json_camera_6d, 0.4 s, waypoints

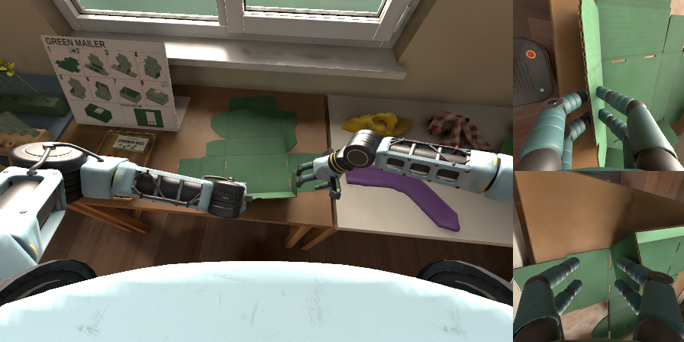R 165 31 667, -34 37 87, -94 -15 -31, 49, tips 19 -33 131, 19 32 131, -19 32 131, -19 -33 131. L -58 81 650, 2 10 99, 4 -99 10, 0, tips 19 3 130, 19 -11 130, -19 -8 130, -19 6 130. Base. Head 0 62. Camera 1443, 0 -47 -88
{"right": {"position": [0.165, 0.031, 0.667], "rotation": [-0.016, 0.919, -0.395, -0.939, -0.149, -0.309], "gripper": 0.049, "thumb": [0.019, -0.033, 0.131], "index": [0.019, 0.032, 0.131], "middle": [-0.019, 0.032, 0.131], "ring": [-0.019, -0.033, 0.131]}, "left": {"position": [-0.058, 0.081, 0.650], "rotation": [-0.999, -0.043, 0.020, 0.045, -0.994, 0.103], "gripper": 0.000, "thumb": [0.019, 0.003, 0.130], "index": [0.019, -0.011, 0.130], "middle": [-0.019, -0.008, 0.130], "ring": [-0.019, 0.006, 0.130]}, "base": [0.000, 0.000, 0.000], "head": [0.002, 1.082]}

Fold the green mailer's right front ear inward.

{"right": {"position": [0.123, 0.021, 0.676], "rotation": [-0.017, 0.920, -0.392, -0.939, -0.150, -0.310], "gripper": 0.049, "thumb": [0.019, -0.033, 0.131], "index": [0.019, 0.033, 0.131], "middle": [-0.019, 0.032, 0.131], "ring": [-0.019, -0.032, 0.131]}, "left": {"position": [-0.059, 0.082, 0.650], "rotation": [-0.999, -0.048, 0.024, 0.050, -0.993, 0.105], "gripper": 0.000, "thumb": [0.019, -0.006, 0.126], "index": [0.019, 0.010, 0.119], "middle": [-0.019, 0.013, 0.118], "ring": [-0.019, -0.013, 0.121]}, "base": [0.000, 0.000, 0.000], "head": [0.000, 1.081]}
